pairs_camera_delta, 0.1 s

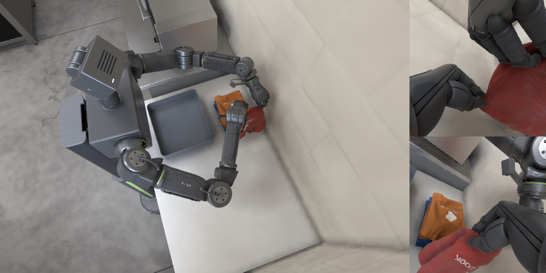R 152 -111 1059, 13 33 93, 22 -93 29, 3, tips 12 27 105, 17 43 106, 2 42 106, -11 41 103, -23 40 92. L 259 -146 1068, 30 45 84, -48 -69 54, 0, tips 11 -32 105, 16 -44 106, 2 -44 106, -11 -38 102, -23 -40 91. Base. Camera 1208, -5 -40 -92

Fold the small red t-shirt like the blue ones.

R: position x=-8 y=-21 z=+6 rotation rx=+0.1 ry=+0.1 rz=+0.0 grip=-3 thumb thumb_x=+3 thumb_y=+27 thumb_z=-11 index index_x=-1 index_y=-14 index_z=-6 middle middle_x=+2 middle_y=-8 middle_z=-4 ring ring_x=+1 ring_y=-2 ring_z=-1 little little_x=-1 little_y=+0 little_z=+0 | L: position x=-8 y=-20 z=+6 rotation rx=+0.0 ry=-0.1 rz=+0.1 thumb thumb_x=+4 thumb_y=-27 thumb_z=-13 index index_x=+0 index_y=+15 index_z=-6 middle middle_x=+2 middle_y=+8 middle_z=-4 ring ring_x=+0 ring_y=+0 ring_z=+0 | base forward=+0 left=+0 turn_left=+0.0
